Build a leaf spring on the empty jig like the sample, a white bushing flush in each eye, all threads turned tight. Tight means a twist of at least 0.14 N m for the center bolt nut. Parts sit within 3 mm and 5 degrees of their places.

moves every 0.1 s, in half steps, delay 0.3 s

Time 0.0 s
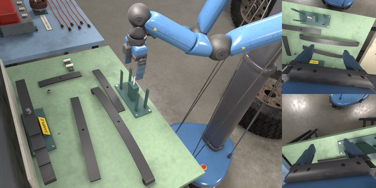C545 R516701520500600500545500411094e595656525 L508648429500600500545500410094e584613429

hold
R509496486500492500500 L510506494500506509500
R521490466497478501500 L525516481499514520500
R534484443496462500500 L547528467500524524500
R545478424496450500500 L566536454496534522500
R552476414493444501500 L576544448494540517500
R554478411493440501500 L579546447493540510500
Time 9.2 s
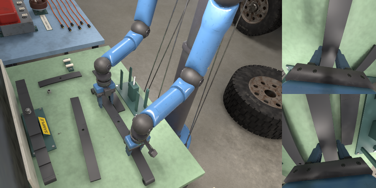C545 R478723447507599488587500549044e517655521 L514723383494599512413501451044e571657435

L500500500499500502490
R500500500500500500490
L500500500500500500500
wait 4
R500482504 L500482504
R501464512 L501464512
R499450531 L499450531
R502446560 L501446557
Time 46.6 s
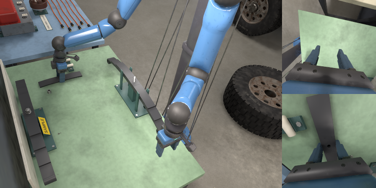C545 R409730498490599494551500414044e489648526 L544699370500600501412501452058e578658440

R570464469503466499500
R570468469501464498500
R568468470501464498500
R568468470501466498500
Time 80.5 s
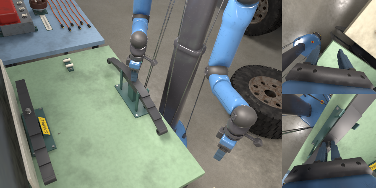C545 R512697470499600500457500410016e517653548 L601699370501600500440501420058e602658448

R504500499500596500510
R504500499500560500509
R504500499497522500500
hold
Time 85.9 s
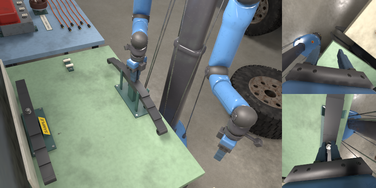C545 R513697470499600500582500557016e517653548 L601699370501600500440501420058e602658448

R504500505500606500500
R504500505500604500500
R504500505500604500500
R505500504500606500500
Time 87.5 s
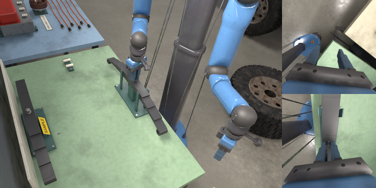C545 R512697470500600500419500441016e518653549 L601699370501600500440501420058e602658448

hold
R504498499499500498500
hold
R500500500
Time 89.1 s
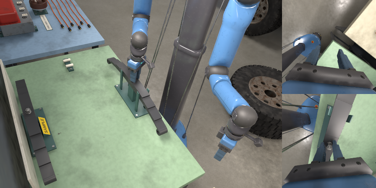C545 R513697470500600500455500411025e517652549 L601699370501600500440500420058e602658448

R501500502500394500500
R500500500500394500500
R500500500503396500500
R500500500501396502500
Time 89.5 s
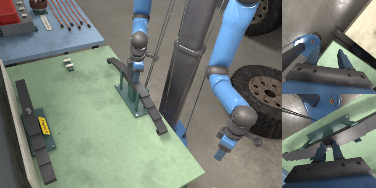C545 R513697470500600500542500409025e517652549 L601699370501600500440500420058e602658448

R500500500500394500500
R500498500502394499500
R500498500500396500500
R500500500500396500500
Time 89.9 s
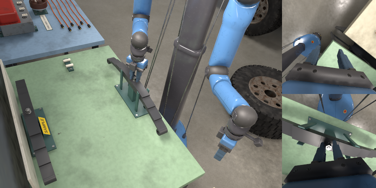C545 R513697470499600500591501458025e517652549 L601699370501600500440500420058e602658448

R500500500500394500500
R500500500500394500500
R500500500500396500500
R500500500500396500500
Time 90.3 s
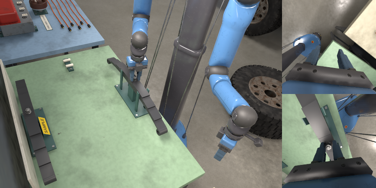C545 R513697470500600500589500546025e517652549 L601699370501600500440500420058e602658448

R500500500500394500500
R500500500500394500500
R500498500500396500500
R500498500500396500500
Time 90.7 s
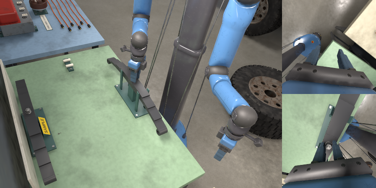C545 R513697470500600500529500596025e517652549 L601699370501600500440500420058e602658448

R500500500500404500484
R500500500500440500500
R500500500500478500500
hold
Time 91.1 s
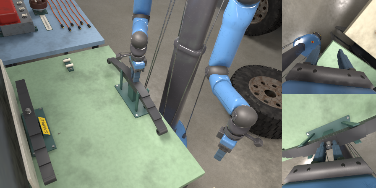C545 R513697470500600500452500588025e517652549 L601699370501600500440500420058e602658448

hold
hold
hold
hold
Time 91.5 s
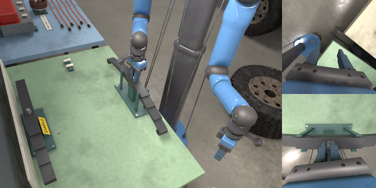C545 R513697470500600500437500577016e517652549 L601699371501600500440500420058e602658448

R500500500500546500500
R500500500500590500500
R500500500500604500500
R500500500500604500500
R500500500500606500500
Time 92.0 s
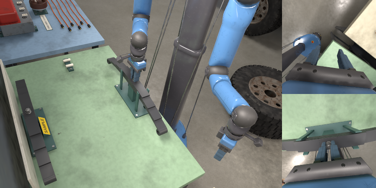C545 R513697470500600500457500590016e517652549 L601699370501600500440500420058e602658448

R501500502500606500500
R501500502500604500500
R500500503500604500500
R501500504500606500500
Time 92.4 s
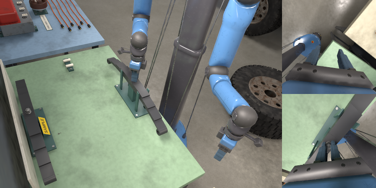C545 R513697470500600500535500594016e518653548 L601699370501600500440500420058e602658448

R501500504500606500500
R501500504500604500500
R502500503500604500500
R504500505500606500500
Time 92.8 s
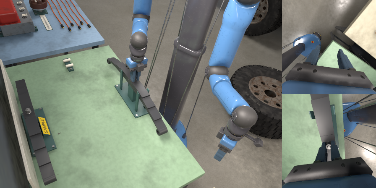C545 R513697470500600500595500530016e518652549 L601699370501600500440501420058e602658448

R504500505500606500500
R504500505500604500500
R505500504500604500500
R505500504500606500500
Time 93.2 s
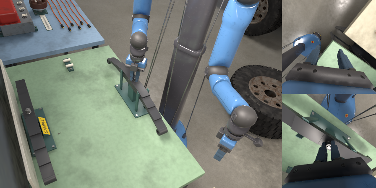C545 R513697470500600500588500452016e517652549 L600699370501600500440501420058e602658448

R505500504502606499500
R505500504502606499500
R507500502500604500500
R507500502500604500500
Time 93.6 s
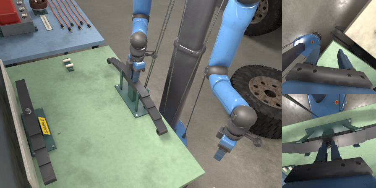C545 R512697470499600500526500403016e517653549 L600699370501600500440501420058e602658448

R507500502499604498500
R506500501499606498500
R506500501499606498500
R506500501500604500500
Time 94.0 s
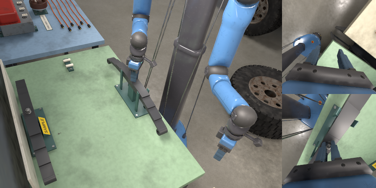C545 R512697470499600500449500414016e517652549 L600699370501600500440501420058e602658448

R504500499500596500510
R504500499499560498509
hold
R504500499500504500500
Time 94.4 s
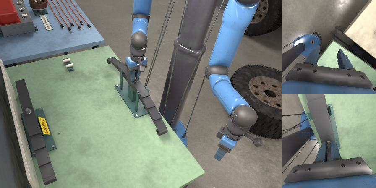C545 R513697470499600501403500475016e518652549 L601699370501600500440500420058e602658448

R504500499500500500500
hold
hold
hold
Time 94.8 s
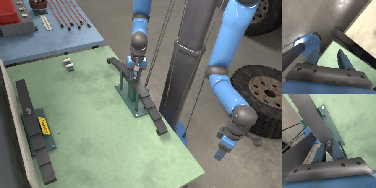C545 R513697470500600500401500485025e517652549 L601699370501600500440500420058e602658448

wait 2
R500500500500456500500
R500500500500410500500
R500498500500396500500
R500498500500396500500
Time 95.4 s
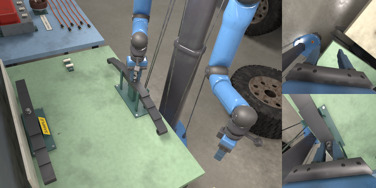C545 R513697470500600500402500480025e517652549 L601699370501600500440500420058e602658448

R500500500500396500500
R500500500502394499500
R500500500502394499500
R500500500500396500500
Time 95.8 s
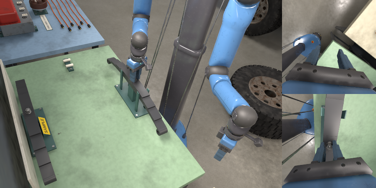C545 R513697470499600500437500422025e517652549 L601699370501600500440500420058e602658448

R500500500500396500500
R500500500500394500500
R500500500500394500500
R500498500502396499500
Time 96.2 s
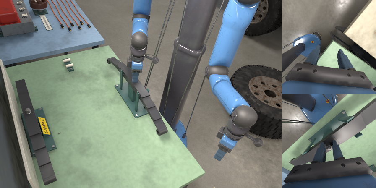C545 R513697470500600500512500401025e517652549 L601699370501600500440500420058e602658448

R500498500502396499500
R500500500500394500500
R500500500500394500500
R500500500500396500500
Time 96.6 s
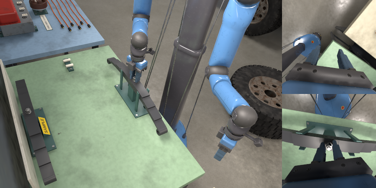C545 R513697470500600500586500449025e517653548 L601699370501600500440500420058e602658448

R500500500500396500500
R501500502500394500500
R500500500500394500500
R500500500500396500500
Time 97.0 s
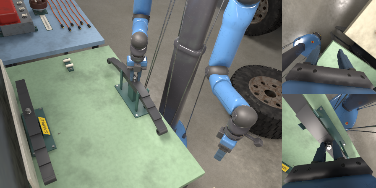C545 R513697470500600500596500526025e517652549 L601699370501600500440500420058e602658448

R500498500500396500500
R500498500500394500500
R500500500500396500500
R500500500500396500500
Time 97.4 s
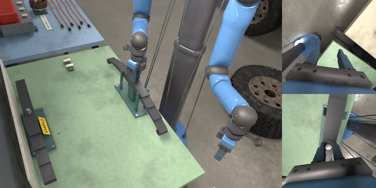C545 R513697470500600500548500588025e517652549 L601699370501600500440500420058e602658448

R500500500500396500500
R500500500500404500483
R500500500500440500500
R500500500500478500500
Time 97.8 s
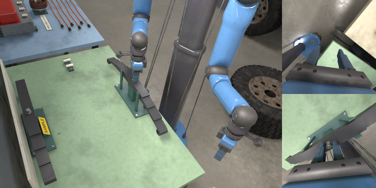C545 R513697470500600500479500598025e517652549 L601699370501600500440500420058e602658448

hold
hold
hold
hold
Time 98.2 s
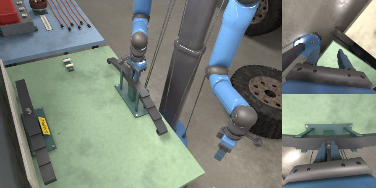C545 R513697470500600500437500577016e517652549 L601699370501600500440500420058e602658448

R500500500500546500500
R500500500500592500500
R500500500500606500500
R500500500500606500500
R500500500500608500500
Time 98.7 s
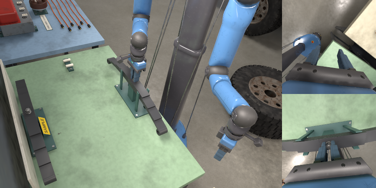C545 R513697470500600500458500591016e517652549 L601699370501600500440500420058e602658448

R501500502500608500500
R500500503500608500500
R500500503500608500500
R501500504501608502500
